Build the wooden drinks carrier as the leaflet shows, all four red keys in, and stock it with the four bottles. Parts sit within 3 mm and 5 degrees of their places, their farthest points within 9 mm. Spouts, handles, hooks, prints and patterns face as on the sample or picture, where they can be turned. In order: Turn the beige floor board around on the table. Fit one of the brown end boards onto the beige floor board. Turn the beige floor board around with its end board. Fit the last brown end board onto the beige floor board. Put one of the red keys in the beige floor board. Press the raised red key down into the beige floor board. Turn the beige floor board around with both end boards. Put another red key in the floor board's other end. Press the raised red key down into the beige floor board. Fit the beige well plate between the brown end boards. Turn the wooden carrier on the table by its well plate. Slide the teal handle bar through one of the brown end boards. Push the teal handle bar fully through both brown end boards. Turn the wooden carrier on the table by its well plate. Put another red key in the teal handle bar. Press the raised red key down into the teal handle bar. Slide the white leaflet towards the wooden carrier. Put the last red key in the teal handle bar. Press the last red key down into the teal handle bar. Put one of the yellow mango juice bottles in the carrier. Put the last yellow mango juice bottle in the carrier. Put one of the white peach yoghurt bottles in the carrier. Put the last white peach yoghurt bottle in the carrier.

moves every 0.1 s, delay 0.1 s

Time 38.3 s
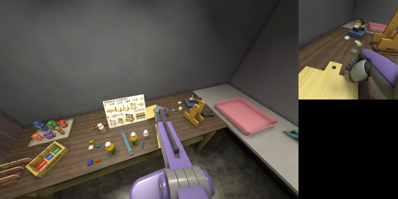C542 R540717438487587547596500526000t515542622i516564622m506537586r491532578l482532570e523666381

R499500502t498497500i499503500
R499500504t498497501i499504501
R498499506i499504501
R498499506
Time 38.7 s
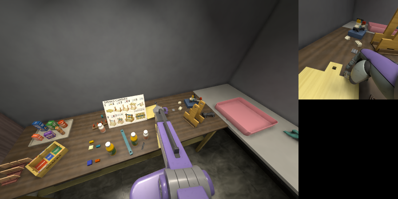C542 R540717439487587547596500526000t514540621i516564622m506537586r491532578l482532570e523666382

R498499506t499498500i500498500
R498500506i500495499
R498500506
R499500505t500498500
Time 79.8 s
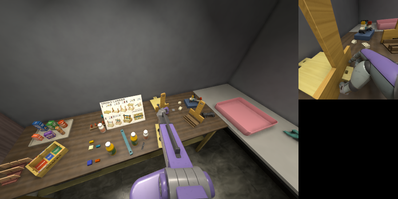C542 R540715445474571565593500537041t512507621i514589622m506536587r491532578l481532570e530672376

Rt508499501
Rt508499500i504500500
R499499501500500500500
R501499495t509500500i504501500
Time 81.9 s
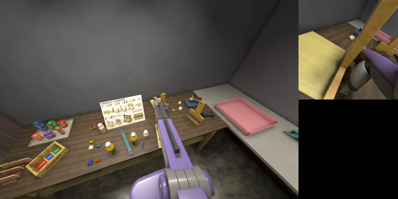C542 R541717443492598520594500535040t515507622i516587622m506536587r491532578l481532570e522661396

Rt500503500
hold
Rt500502500i499499500
Rt500504500
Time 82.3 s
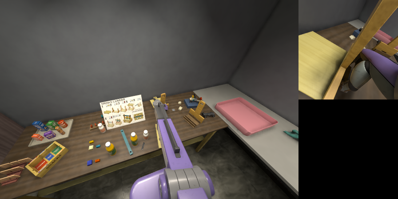C542 R541717443492598520594500535031t515510622i516577623m506536587r491532578l481532570e522661396

Rt500504500
Rt500505500i500501500
Rt500504500i500500499
Rt500504500i500496500
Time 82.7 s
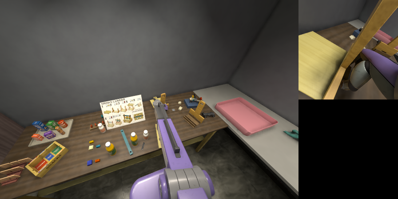C542 R541717443492598520594500535027t515515622i515577623m506536587r491532578l481532570e522661396

Rt500499500i500501500
Ri500498500
Rt501507499i501491499m500500499l501500500
Rt502524495i503475496m501498496r500499496l501500497
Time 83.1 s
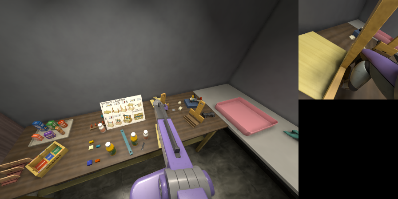C542 R541717443492598520594500535027t515515622i515576623m506536587r491532578l481532570e522661396

Rt503535489i505464490l502499496
Rt503537487i505463488m500498496r500499496
Rm500498496r500499496l502500496
Rm500498496r500499496l502500496
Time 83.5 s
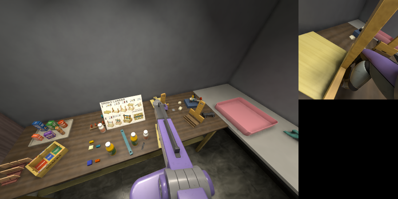C542 R541717443492598520594500535021t515517622i514572623m507535583r491531575l482531567e522661396

Rm500499496r500499496
R500499500m500499496r500499496l501499496
Rm500499496r500499496l500499496
R502499500500497500500m500499496r500499496
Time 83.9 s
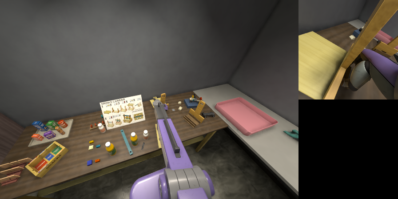C542 R541717443492598520594500535020t515518622i515573623m507533578r492529571l483531561e522661396

R506499501500493500500i505463488m500499496r500499496l500500497
R510499501500489500500m500499496r500500496
R512498502500486500500
R513498503500484500500m500500497r500500497l501501499
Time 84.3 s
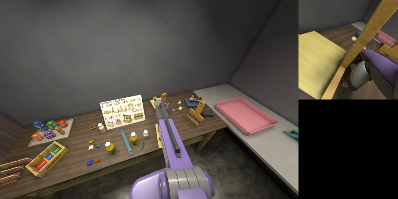C542 R543717444491598519590500544020t517518622i516573623m507532573r492529566l483530557e525661395

R513498503500483500500
R514498504501483500500
R514498505501483500500
R512498505501487500500
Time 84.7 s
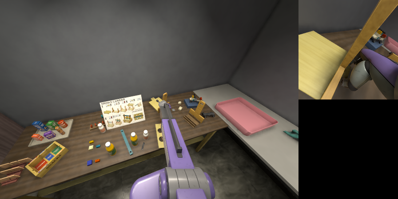C542 R548717445487598516578500563020t517518622i517573623m507532571r492528565l483531556e534661393

R507498503500493500500
hold
hold
hold
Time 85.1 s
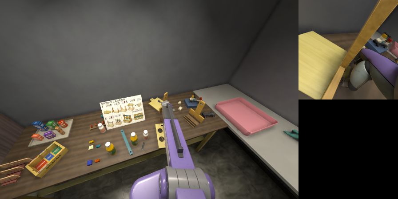C542 R550717446486598515572500569020t516518622i517573623m507532571r492528565l483531556e539661393

R505499502500494500500
R509499505500487500500
R513499508500484500500
R513499509500483500500
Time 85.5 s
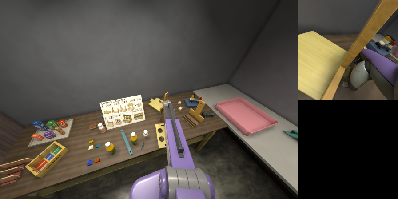C542 R552717448484598513564500577020t517518622i517573623m507532570r492528565l483531556e542661393

R513498510501483500500
R511498510501483500500
R510498510501484500500
R509498510500484500500
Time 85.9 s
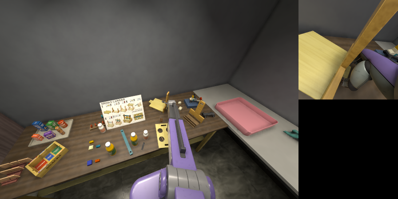C542 R557717452482598510546500589020t517518622i517573623m507532570r492528565l483531556e552661396

R509498511500483500500
R508499511500483500500
R507499512500483500500
R506498512501483500500
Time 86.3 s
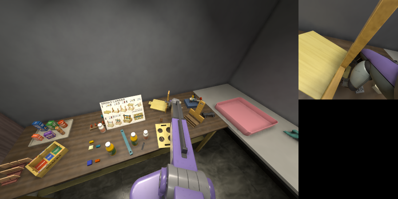C542 R560717456480598505525500597020t517518622i517573623m507532570r492528565l483531556e561662401

R505498512501483500500
R504498512500484500500
R503498513500484500500
R502498513500483501500
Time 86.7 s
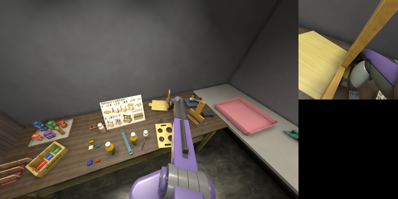C542 R561717461480598501504500600020t517518622i517573623m507532570r492528565l483531556e568662408

R501498512500483501500
R500498512500483500500
R499499512500484500500
R499499512500484500500
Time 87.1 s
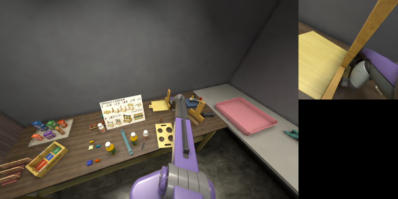C542 R562717466480598496481500598020t517518622i517573623m507532570r492528565l483531556e574662417

R499498510500486500500
R499498508501490500500
R500498504501494500500
R500498501
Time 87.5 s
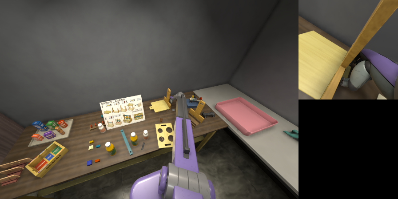C542 R561717470481598493465500594020t517518622i517573623m507532570r492528565l483531556e577662425

hold
hold
hold
hold
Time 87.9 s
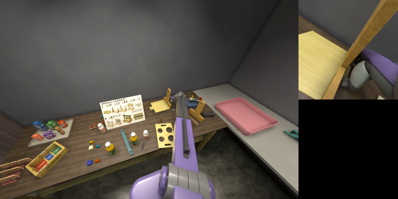C542 R561717471481598493464500593020t516518622i517573623m507532570r492528565l483531556e578663426

hold
hold
hold
hold
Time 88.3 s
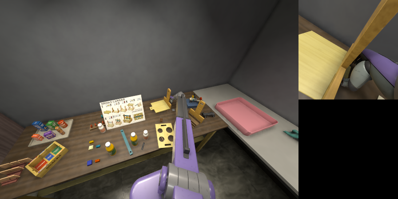C542 R561717471481598493464500593020t516518622i517573623m507532570r492528565l483531556e578663426

hold
Rt501519495i500480496
Rt501500500i499500500r500500501
Rt500499500i500501500r500500499
R500498499r500500499
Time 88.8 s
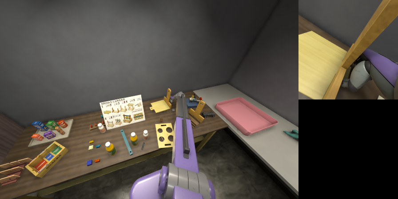C542 R561717471481598493464500593022t515516622i516574623m507532570r492528565l483531556e578663426

Rt501500500i501500500r500500499
Ri501501500
Rt501496500i501504500m500500501r500500501l500500501
Rt500494500i500508500m500502508r500500504l499500502
Rt499496500i498507500m500502509r499502509l499500507
Rt499499500m500502509l499500510
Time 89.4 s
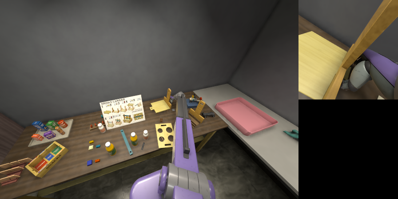C542 R561717471481598493464499593029t516512622i518579623m507532573r492528566l483531557e578662426

R501494499t499499500i498504500m500503508r499502508l500501508
R503487500m499503507l500501507
R504479500r500501503l500501502
R505475501l500501502
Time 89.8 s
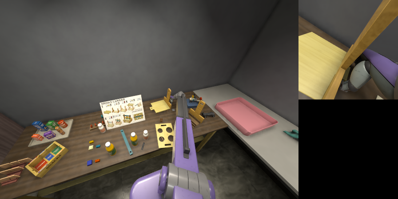C542 R562715471481598493464499593036t515510622i515585623m507535584r491531577l482532567e578661426

R504476501m500500501l500501502
R504479501l500500503
R503486500l500500502
R501492499
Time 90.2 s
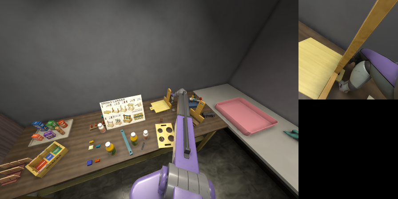C542 R563706471481598493464499593037t515509622i515586623m506536586r491531578l482532569e580653426

R500497499
hold
hold
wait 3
R500486499t500497500i500503500
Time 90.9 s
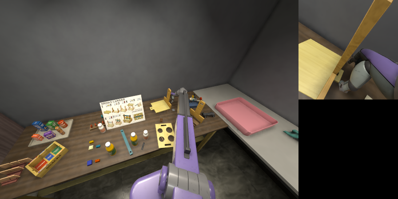C542 R564704471481598493464500593037t515509622i515586623m506536586r491531578l482532570e580652426

R500472499
R500457499t500497500
R500449499499500500500
R501443500
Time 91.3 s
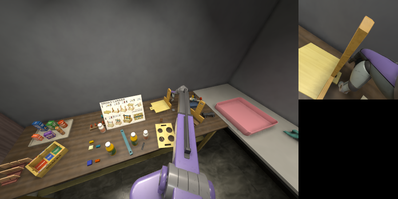C542 R564696471481598493464499593041t515507622i515589622m506536586r491531578l482532570e580644426

R501441500
R499440499
R497440498500500499500
R495441498
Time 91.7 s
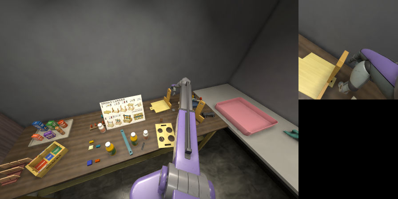C542 R564673472481598492464500593042t515506622i515589622m506536586r491531578l482532570e580624426

R495441498500500498500
R491442497499500498500
R485444495499501497500
R473456491499501495500
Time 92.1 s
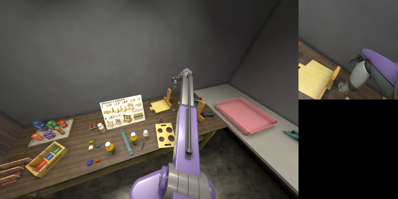C542 R562650471483598492464502593042t515506622i515589622m506536586r491531578l482532570e577604426

R463473487499501493500
R457499485500500492500
R457523485501500492500
R461540485501500492500
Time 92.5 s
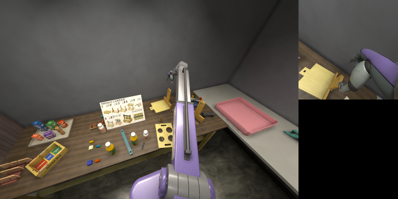C542 R549639467492599491466505594042t515506622i515589622m506536586r491531578l482532570e562593422

R465544486501500493500
R469546487502500494500
R471548487502500495500
R472549487503500495500
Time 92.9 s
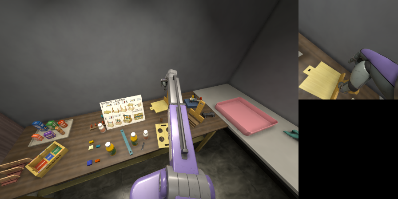C542 R535656462502600493466507594042t515506622i515589622m506536586r491531578l482532570e546606415

R472549487503499495500
R472549487503499495500
R472549487503499495500
R472549486504499496500
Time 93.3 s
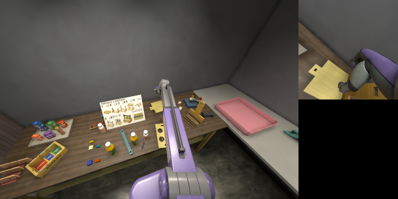C542 R525676457509600497466506594042t515506622i515589622m506536586r491531578l482532570e534623409

R472549485504499496500
R471545484505499495500
R470540484505498495500
R474531486505498496500
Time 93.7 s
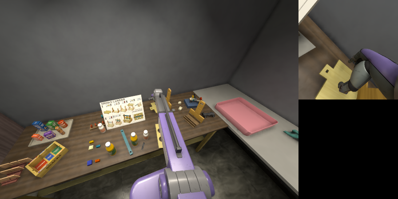C542 R514695452515599502465503594042t515506622i515589622m506536586r491531578l482532570e522640402

R481521489504498497500
R489510493
hold
hold
